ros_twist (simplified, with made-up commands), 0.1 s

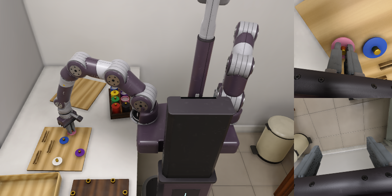R 309 -273 113, 0 0 -100, 0 100 0, 94. L 158 593 31, 0 -1 -100, -81 59 0, 12. Base. Camera -732 190 1072, 74 -1 -67, -1 -100 1

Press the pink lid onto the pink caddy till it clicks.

right_twist: {linear: {x: 0.000, y: 0.000, z: 0.000}, angular: {x: 0.00, y: 0.00, z: 0.00}}
right_gripper: {position: 0.094}
left_twist: {linear: {x: 0.019, y: -0.028, z: 0.083}, angular: {x: 0.00, y: 0.00, z: 0.00}}
left_gripper: {position: 0.000}
cmd_vel: {linear: {x: 0.000, y: 0.000}, angular: {z: 0.00}}
